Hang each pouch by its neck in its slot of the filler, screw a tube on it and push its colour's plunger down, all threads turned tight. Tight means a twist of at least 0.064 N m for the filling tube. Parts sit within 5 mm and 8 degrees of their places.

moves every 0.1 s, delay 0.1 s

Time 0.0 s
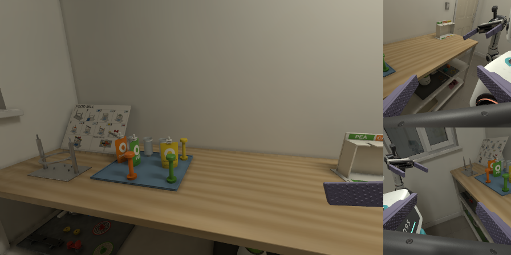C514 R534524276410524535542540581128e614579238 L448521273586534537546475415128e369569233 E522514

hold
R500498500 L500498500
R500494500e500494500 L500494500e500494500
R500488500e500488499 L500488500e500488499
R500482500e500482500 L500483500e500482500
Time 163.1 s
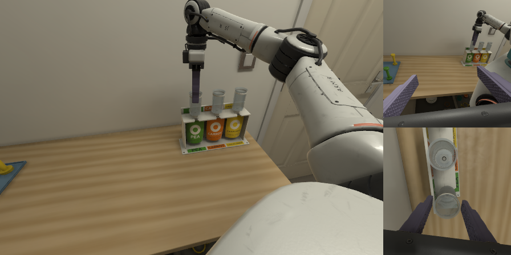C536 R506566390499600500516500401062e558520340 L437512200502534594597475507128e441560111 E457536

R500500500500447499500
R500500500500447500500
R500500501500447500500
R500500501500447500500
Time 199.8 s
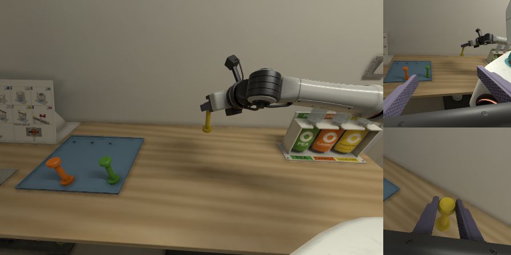C536 R523568377469557576593501537036e615537304 L432512216525534591595475483128e414560129 E471536

R553486493500508499500
R552487493500508500500
R552487492500508500500
R553486492500509500500e516514465
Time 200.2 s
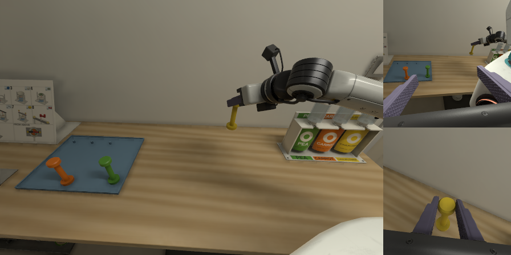C536 R546562374479557579597500526036e625541288 L432512216525534591595475483128e414560129 E471536

R553486492500509500500e514516467
R552487492499508500500e511515469
R552487492499508499500e509514471
R552487492500508499500
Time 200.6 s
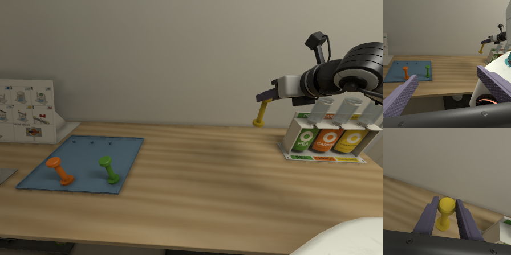C536 R569556370489558581599500514036e631548273 L432512216525534591595475483128e414560129 E471536

R552486492500508500500
R553486492500509500500
R553486492500509500500e502511480
R552486492500508500500e501512483
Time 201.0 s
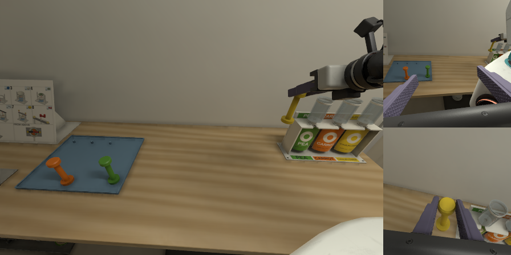C536 R592549366499558582600501501036e632553262 L432512216525534591595475483128e414560129 E471536

R552487492500508500500e500508486
R553486491500509499500e500505489
R553486492500509499500e500503491
R552486493500509500500e500502494
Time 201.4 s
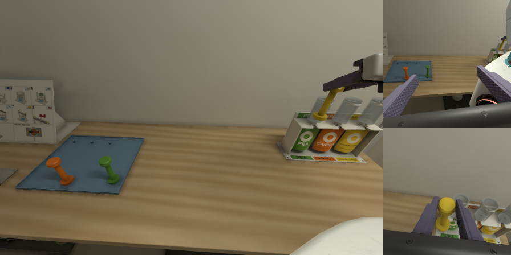C536 R615544362509558581599500489036e632556257 L432512216525534591595475483128e414560129 E471536

R552486495500508500500e501500495
R553486497501508500500e501496498
R553487501500509499500e501495504
R552487504500509499500e500494511
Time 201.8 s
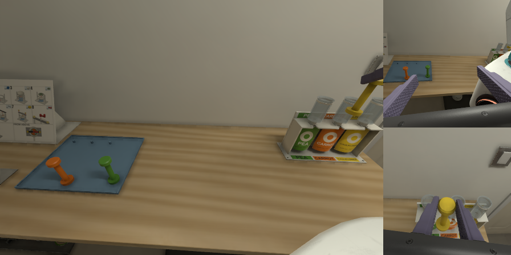C536 R639537361518558579597501477036e632554257 L432512216525534591595475483128e414560129 E471536

R551486508500509499500
R551487510501508500500
R545489512501507500500
R538491513501507499500
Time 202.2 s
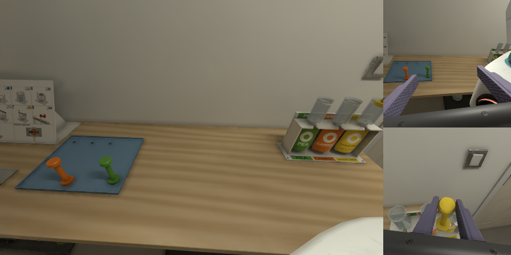C536 R658533363526558577595501467036e633551262 L432512216525534591595475483128e414560129 E471536

R528495513500505499500
R520497512501504499500e498495514
R511499509
R504500506
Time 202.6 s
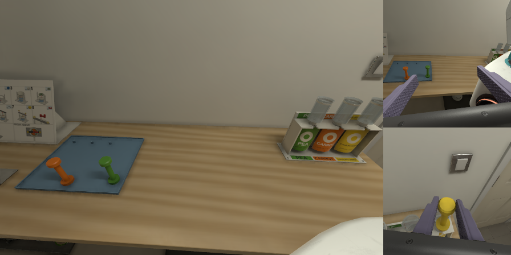C536 R670531369532558575592501461036e632547269 L432512216525534591595476483128e414560129 E471536

R501500504
hold
hold
hold
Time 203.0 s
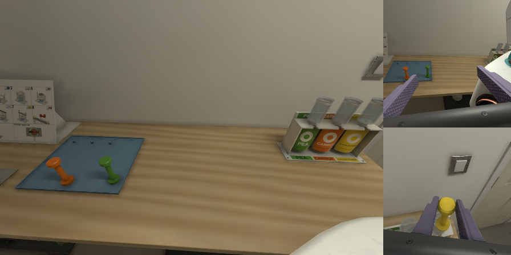C536 R670531370532557575592501461036e632546269 L432512216525534591595475483128e414560129 E471536

hold
R500501505499500500500
R500501511
R500503514
R501504512
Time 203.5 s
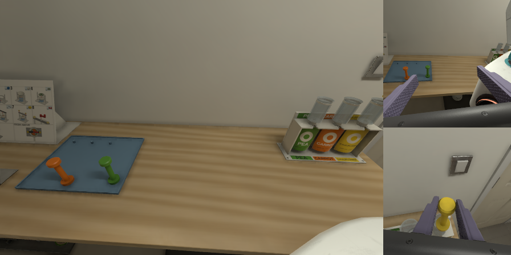C536 R670532373532558575592500461036e631545272 L432512216525534591595475483128e414560129 E471536

R501506508
R501508504
R500511501
R500514500
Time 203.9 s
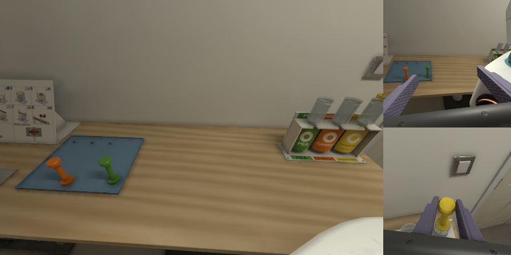C536 R671535376532558575592500460036e631545271 L432512216525534591595475483128e414560129 E471536

R500520500
R500527500
R499530500e502510487
R500531500e501511488
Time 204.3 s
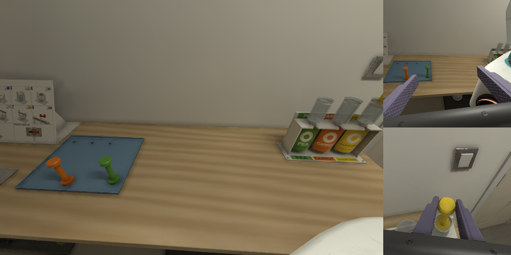C536 R671545376532558575592500460036e632549265 L432512216525534591595475483128e414560129 E471536

R500527500e501508490
R500522499
R499515499
R499510500
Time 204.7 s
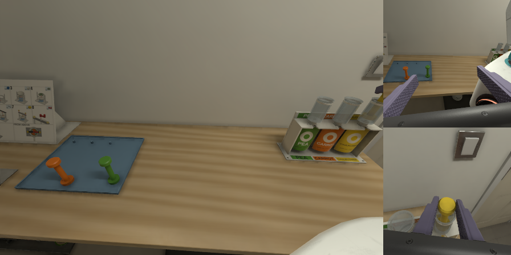C536 R671556376532558575592500460036e633552261 L432512216525534591595475483128e414560129 E471536

hold
R501504500499500501500
R501504500
hold
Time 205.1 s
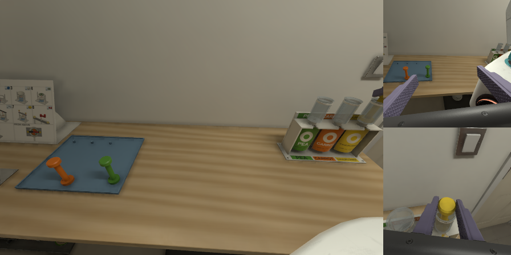C536 R671557376532558575592500461036e633552261 L432512216525534591595475483128e414560129 E471536

R500503500499500501514
R500502500
R500501500
hold
hold
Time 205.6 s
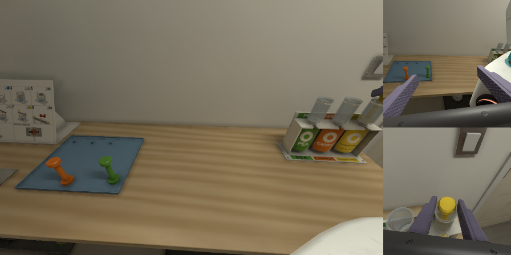C536 R670557376532558575592501461050e633551261 L432512216525534591595476483128e414560129 E471536

hold
R500496498
R499493497
R496489494
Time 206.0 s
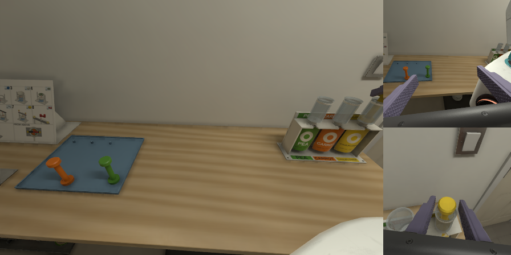C536 R670556376531558575592501461050e633551261 L432512216525534591595475483128e414560129 E471536

R491485492500499500500
R483485491500498500500
R474486491500497500504e500503496
R464491493500495500500e500504494
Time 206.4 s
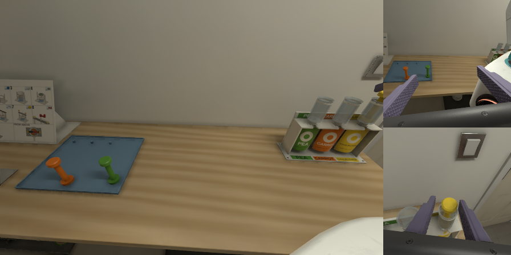C536 R665550372530558576593501463050e633551259 L432512216525534591595476483128e414560129 E471536

R455496495500493500500e500504493
R448501497500492500500e499506495
R444504498499491500500
R443504499499490500500
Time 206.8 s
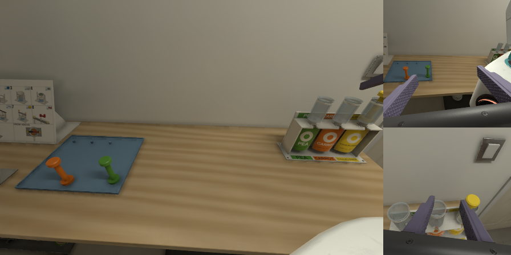C536 R644549370522558578596500472054e633554256 L432512216525534591595476483128e414560129 E471536

R443505499499490500500
R443505499500491501500e500502503
R443505499500491501500e500502506
R443504499500491500500e500499509
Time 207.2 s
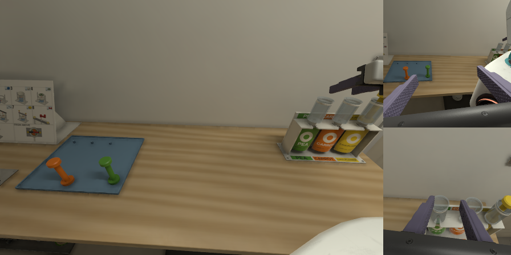C536 R619551370512558581599500486054e633553258 L432512216525534591595476483128e414560129 E471536

R443504498500490500500e499496512
R443504498499490501500e499495515
R443504498499491501500e499493518
R444504498500491500500e497491521
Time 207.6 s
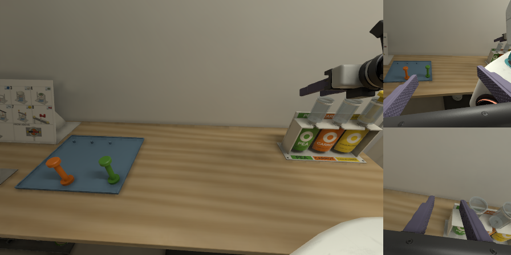C536 R594552369500559581600500500054e632551264 L432512216525534591595476483128e414560129 E471536

R444505498500491500500
R443504498500491500500
R443504498500490500500
R444504498500490500500
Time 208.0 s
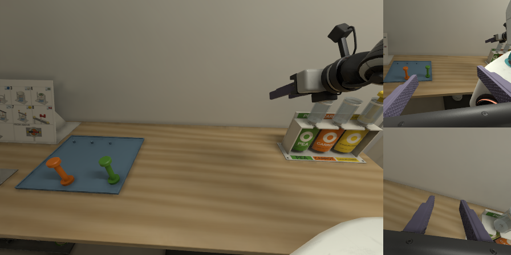C536 R569554369490559580599499513054e630545275 L432512216525534591595476483128e414560129 E471536

R444504497500491501500
R443505497500491501500
R443505497500491500500
R444505496500491500500
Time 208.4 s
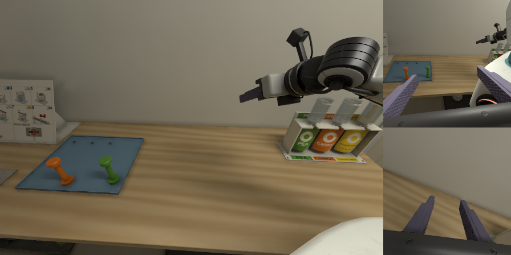C536 R544556367479559578596500527054e623539291 L432512216525534591595476483128e414560129 E471536

R444506494500491500500
R445508492500491500500
R446510491500490500500e471488530
R446511490500490500500e470487528
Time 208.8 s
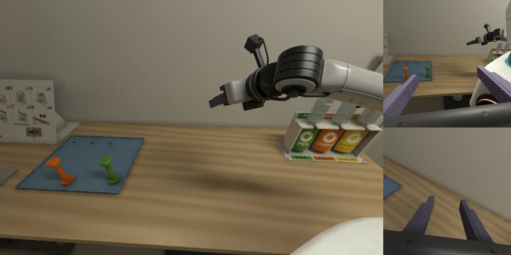C536 R519560365469559574592499539054e612534307 L432512216525534591595476483128e414560129 E471536

R446510489500491501500
R446512488500491501500
R446512488500491500500
R446512487500491500500
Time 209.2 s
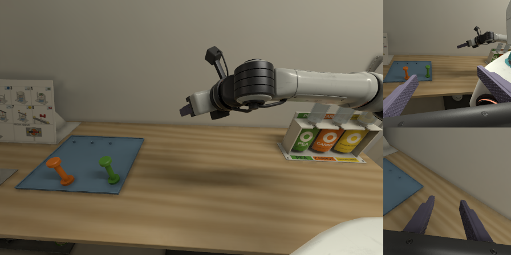C536 R495565360459559569586500551054e595531319 L432512216525534591595476483128e414560129 E471536

R446511487500491500500e458498520
R446511488500491500500e459499517
R446512488500490500500e458499513
R447513488500490501500
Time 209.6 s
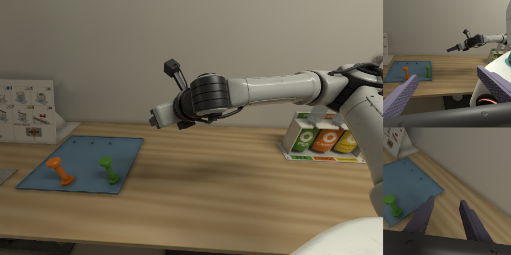C536 R471570355450559563578499563054e576531327 L432512216525534591595476483128e414560129 E471536

R447511487500491501500
R447511487500491500500
R446511488500491500500e457503503
R446511488500491501500
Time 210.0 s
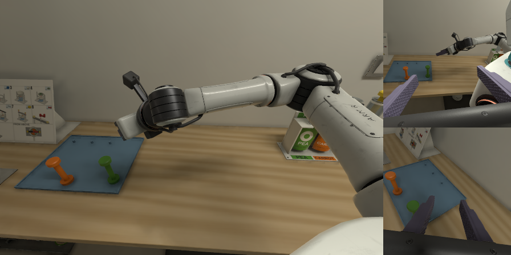C536 R447575349442559556569499573054e557533330 L432512216525534591595476483128e414559129 E471536

R447511488500491501500
R447512488500491500500
R447512488500491500500e460507493
R447511487500490501500e460504490
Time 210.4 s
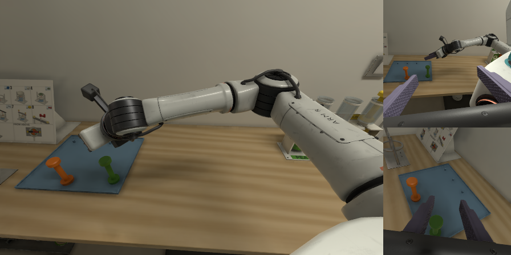C536 R423580344435560547559500581054e538536328 L432512216525534591595476483128e414560129 E471536

R448512488500491501500
R452512489500492501500
R457513490500492500500
R466512493501494500500
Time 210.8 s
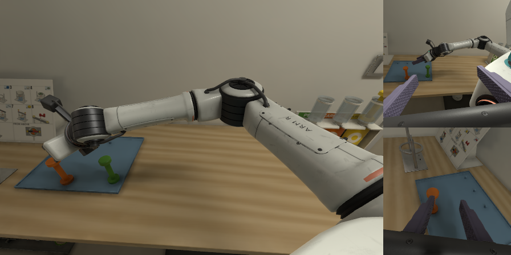C536 R401585339429560538547500588054e521539322 L432512216525534591595475483128e414559129 E471536

R476511496501496501500
R487509498500497501500
R495507500
R499503501
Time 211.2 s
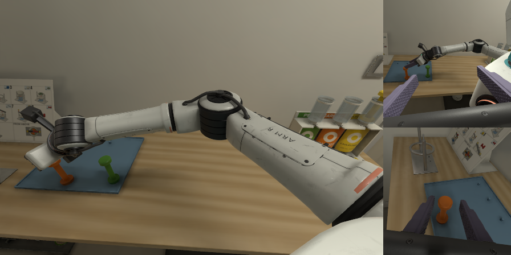C536 R392590337427559534542500591054e515543319 L432512216525534591595475483128e414559129 E471536

hold
hold
R498503501
R495507502
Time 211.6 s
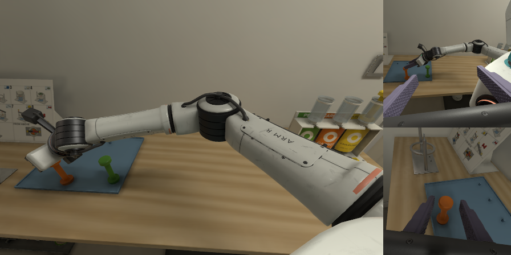C536 R391591337427559534542500591054e515543318 L432512216525534591595476483128e414559129 E471536

R490512504
R487515505
R488514505
R490512504
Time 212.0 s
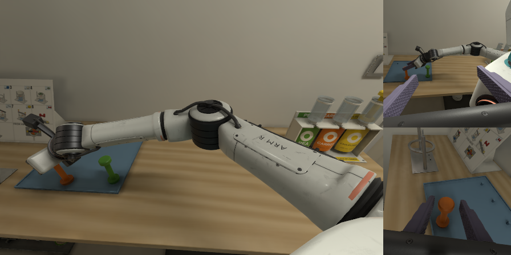C536 R386597339427559534542500591054e510547315 L432512216525534591595475483128e414559129 E471536

R494508503
R497505502
hold
hold
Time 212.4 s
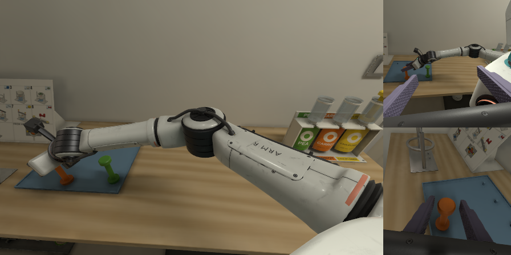C536 R384599340427559534542500591054e508548313 L432512216525534591595475483128e414559129 E471536

R500500500500500500460
R500500500500500500460
R500500500500500500460
hold
R500499500500500500460
R500499500500500500490
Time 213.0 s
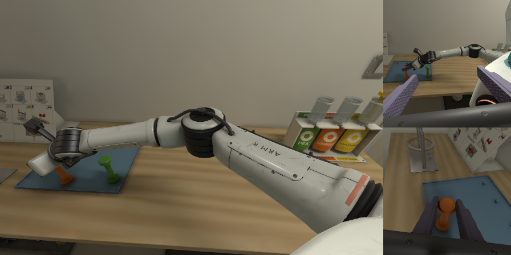C536 R384599340427559534542500591036e508548313 L432512216525534591595475483128e414559129 E471536

R500500500500500500490
R500500500500500500490
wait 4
R500497500
R501493500
R505488502500501500500e503489504
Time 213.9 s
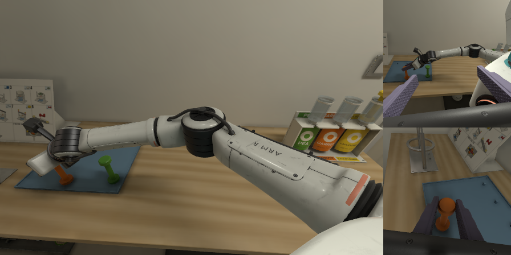C536 R385598340427559534542500591036e508548313 L432512216525534591595475483128e414559129 E471536

R510483504500502500500
R518479508500503500500
R527477512500505500500
R536476516500507500500
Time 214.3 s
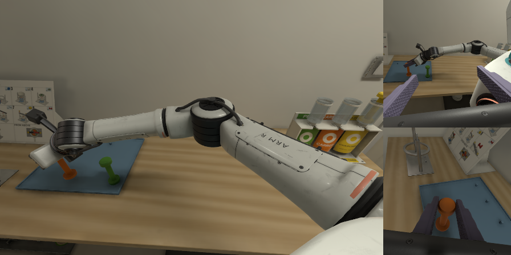C536 R392591343429559538547500588036e515543319 L432513216525534591595475483128e415561129 E471536

R542477518500508500500
R546478519500508499500e538483517
R548478520499508499500e539483515
R548478520499509500500e539485512
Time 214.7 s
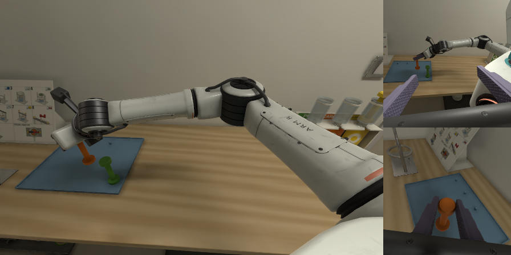C536 R409581350433559545556499583036e527537325 L432512216525534591595476483128e414560129 E471536

R548478520500509500500e537486509
R548480520500509499500e536487506
R548478520500509499500
R548479520500509499500
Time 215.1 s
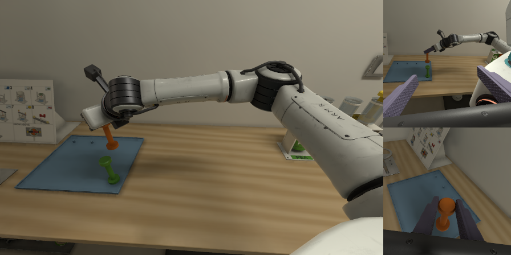C536 R433569359440559555567500574036e548530329 L432512216525534591595475483128e414559129 E471536

R548478520499509500500
R549478520499509500500e536488498
R549479520500509499500
R548479520500509499500
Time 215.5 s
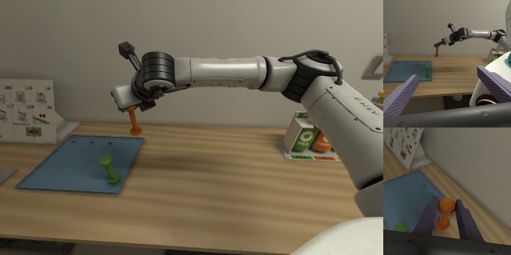C536 R455560368448559562577500564036e565526328 L432512216525534591595475483128e414560129 E471536

R548479520500509499500
R548478520500509500500
R548478519500509500500e530494491
R548478519500509500500e530492489
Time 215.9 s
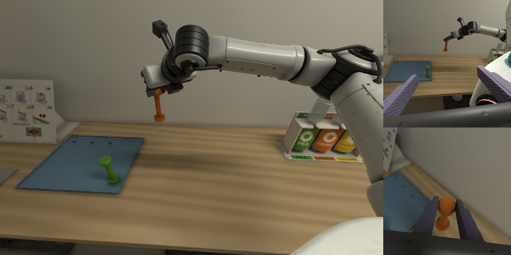C536 R476551376457559568585500553036e579524325 L432512216525534591595475483128e414560129 E471536

R548478519500509499500
R548479519500509499500
R548479519500509500500
R549480517500509500500
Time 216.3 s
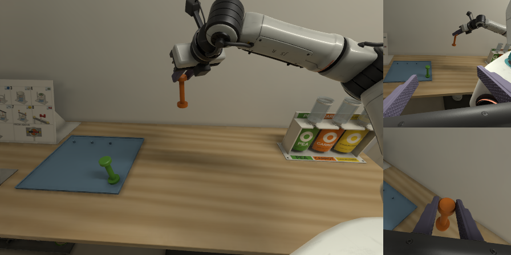C536 R495542384465559573590500543036e588522321 L432512216525534591595475483128e414560129 E471536

R551483513500509500500
R552486508500509500500
R553490503500509499500
R553493498500509500500e527505481
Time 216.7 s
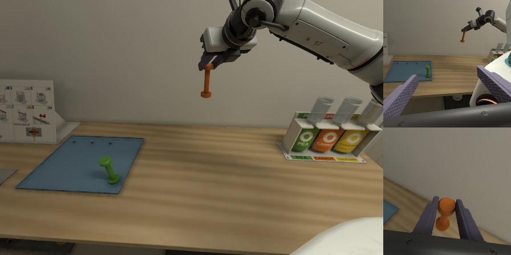C536 R521535388477559577596500529036e601525314 L432512216525534591595475483128e414560129 E471536

R554495494500509500500
R556497492500509500500
R556498491500509499500
R555498491500509499500
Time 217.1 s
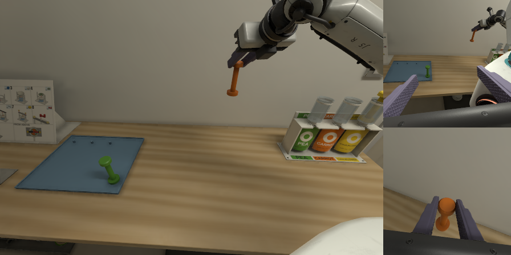C536 R545533385487559580599500516036e614530304 L432512216525534591595475483128e414560129 E471536

R555497491500509500500
R556498492500509500500
R556498491500509500500
R556498491499509500500
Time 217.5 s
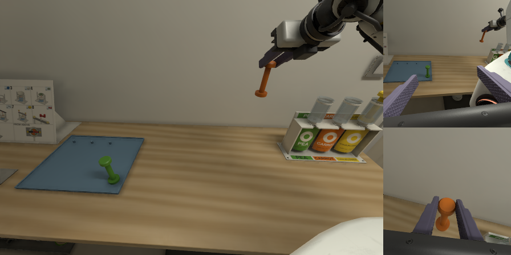C536 R566532381496559581600500505036e620535296 L432512216525534591595475483128e414560129 E471536

R556497491499509499500
R555497491500509499500
R555498491500509500500
R556498491500509500500e506515484
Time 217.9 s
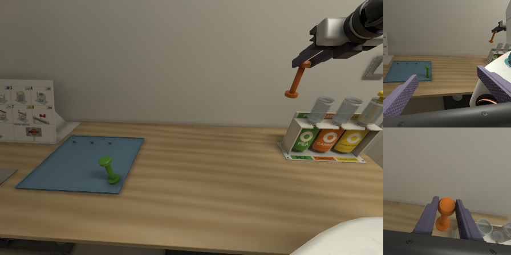C536 R594531376508559580599500490036e627543284 L432512216525534591595475483128e414560129 E471536

R556497491500509500500
R556498491500509499500
R556498491500509499500
R555497491500509500500
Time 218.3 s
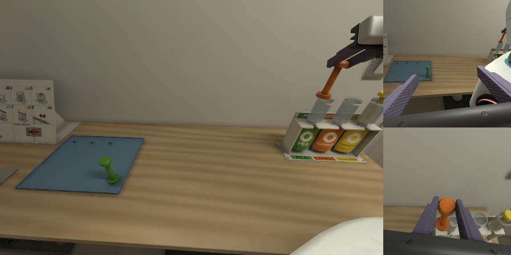C536 R619530372519559578597499477036e629548278 L432512216525534591595475483128e414560129 E471536

R554498491500509500500e501508494
R549499494500508499500
R542500498501507499500
R532501502500506500500
